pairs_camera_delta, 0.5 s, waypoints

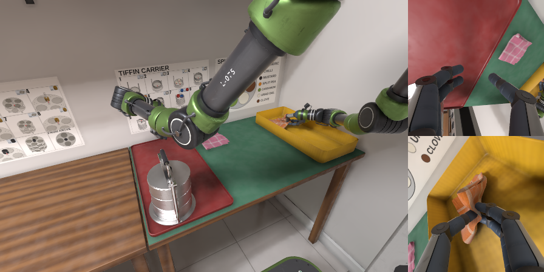R 511 -90 1150, -29 17 94, 88 44 19, 0, tips 0 -5 143, 12 7 145, -12 7 145. L -158 -20 838, 37 71 59, 65 -66 38, 45, tips 0 32 146, 12 -30 147, -12 -30 147. Base. Camera 570, -4 -86 -50

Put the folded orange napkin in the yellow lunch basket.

R: position x=+3 y=+2 z=+0 rotation rx=-3.4 ry=+1.8 rz=+16.0 thumb thumb_x=+0 thumb_y=+14 thumb_z=-7 index index_x=+0 index_y=-12 index_z=-5 middle middle_x=+0 middle_y=-12 middle_z=-6 | L: position x=+0 y=+0 z=+0 grip=+1 thumb thumb_x=+0 thumb_y=+0 thumb_z=+0 index index_x=+0 index_y=+0 index_z=+0 middle middle_x=+0 middle_y=-1 middle_z=+0
